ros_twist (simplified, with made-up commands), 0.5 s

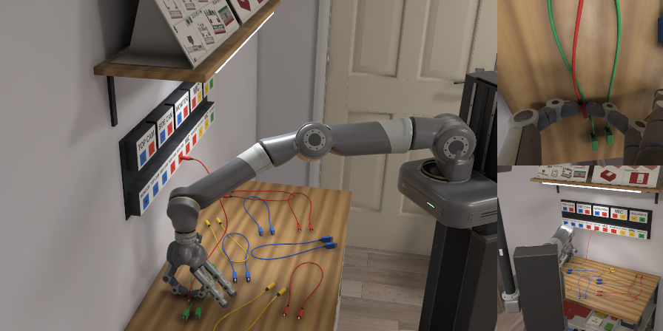R 801 -124 784, 3 13 -99, -75 66 6, 10, tips 0 -14 157, 30 125 157, 0 19 159, -30 125 157. Base. Camera 1164 1232 1852, -34 -84 -42, -93 37 1

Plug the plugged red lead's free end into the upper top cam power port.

twist: {linear: {x: 0.000, y: 0.000, z: 0.000}, angular: {x: 0.00, y: 0.00, z: 0.00}}
gripper: {position: 0.000}
thumb: {thumb_x: 0.000, thumb_y: 0.001, thumb_z: -0.002}
index: {index_x: 0.000, index_y: -0.010, index_z: 0.006}
middle: {middle_x: 0.000, middle_y: -0.012, middle_z: -0.005}
ring: {ring_x: 0.000, ring_y: -0.010, ring_z: 0.008}
cmd_vel: {linear: {x: 0.000, y: 0.000}, angular: {z: 0.000}}
